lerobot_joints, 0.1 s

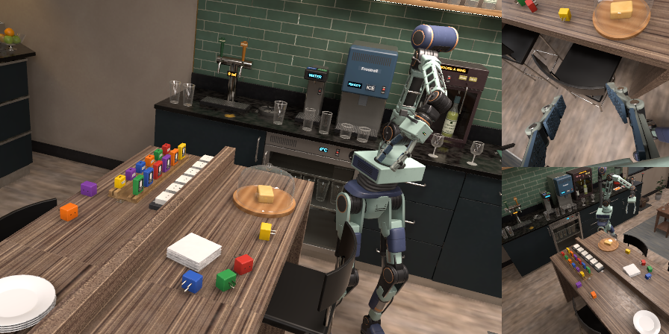R joints 4 7 -25 105 -34 57 80, 392 -347 256, -2 -57 -82, -100 4 -1, 74. Torso joints 452. Base. Camera 1636 -1509 842, -83 40 -39, 39 91 12
{"j1.pos": 4.3, "j2.pos": 6.8, "j3.pos": -24.8, "j4.pos": 105.1, "j5.pos": -33.9, "j6.pos": 56.6, "j7.pos": 80.1, "grip.pos": 53, "t1.pos": 451.9, "forward.pos": 0.0, "left.pos": 0.0, "turn_left.pos": 0.0}

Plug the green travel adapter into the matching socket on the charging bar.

{"j1.pos": 4.3, "j2.pos": 6.8, "j3.pos": -24.8, "j4.pos": 105.1, "j5.pos": -33.9, "j6.pos": 56.6, "j7.pos": 80.1, "grip.pos": 53, "t1.pos": 451.9, "forward.pos": 64.5, "left.pos": 9.4, "turn_left.pos": -4.6}
